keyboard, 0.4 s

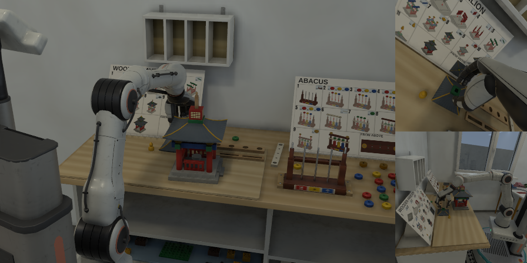R -79 673 1591, 1 100 -1, 20 0 98, 44, tips 21 34 177, 34 99 178, 9 99 178, -14 57 94, -31 55 85. Base. Camera 751, 0 39 92, 100 -1 0

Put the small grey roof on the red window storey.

> f17 x12 thumb 0 7 0 index -1 -7 0 middle 0 -4 1
